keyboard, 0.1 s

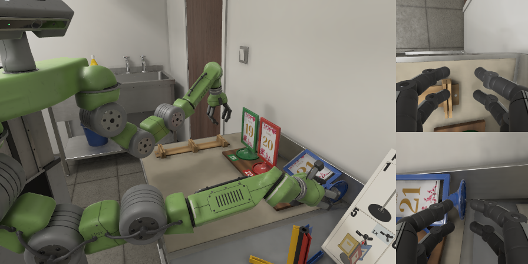R 369 461 609, 78 42 47, 46 14 -88, 22, tips 18 -19 146, 18 19 146, -18 19 146, -18 -19 146. L 103 442 1178, 15 98 15, 94 -18 29, 33, tips 19 25 147, 18 -25 147, -18 -25 146, -18 25 146. Base. Camera 541, -1 40 92, 100 2 0

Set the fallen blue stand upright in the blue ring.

R> d5 f4 w4 L> x1
